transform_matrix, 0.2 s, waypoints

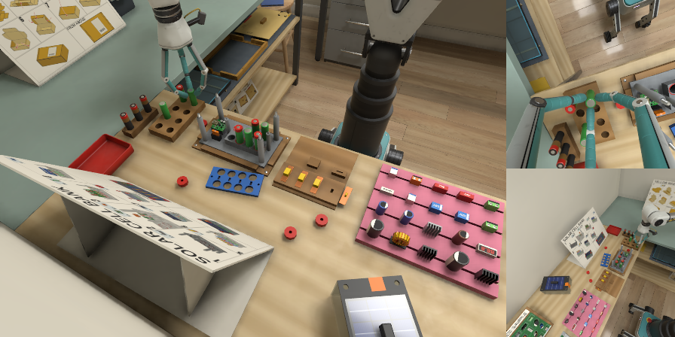R 433 -436 886, 0 0 -100, 77 64 0, 19, tips 0 -15 200, 14 8 200, -14 8 199. Base. Camera 939 54 1409, -52 -32 -79, -45 89 -7
matrix: -0.642 0.767 -0.003 0.433 0.767 0.642 -0.003 -0.436 -0.001 -0.004 -1.000 0.886; gripper: 0.019; thumb: 0.000 -0.015 0.200; index: 0.014 0.008 0.200; middle: -0.014 0.008 0.199
base: 0.000 0.000 0.000

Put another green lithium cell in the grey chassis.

matrix: -0.642 0.767 -0.002 0.433 0.767 0.642 -0.003 -0.436 -0.001 -0.004 -1.000 0.886; gripper: 0.014; thumb: 0.000 -0.011 0.198; index: 0.009 0.006 0.198; middle: -0.010 0.005 0.198
